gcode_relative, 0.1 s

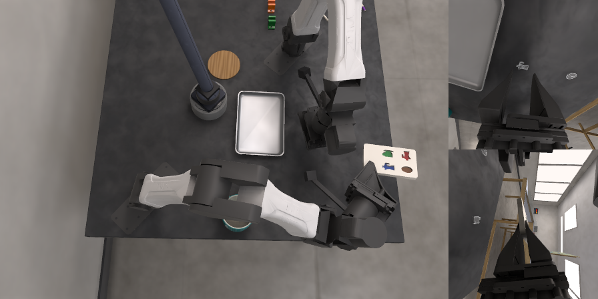R 422 94 119, 0 99 -14, -23 13 96, 8. L 243 132 34, -2 0 -100, 60 80 -1, 38. Camera 317 -287 927, -20 22 -95, 74 67 0

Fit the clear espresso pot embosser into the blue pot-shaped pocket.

T1 G91 G1 X0.0 Y0.0 Z0.0 A0.0 B0.0 C0.0 S3.3
T2 G91 G1 X0.2 Y-0.4 Z-1.2 A0.0 B0.0 C0.0 S38.2
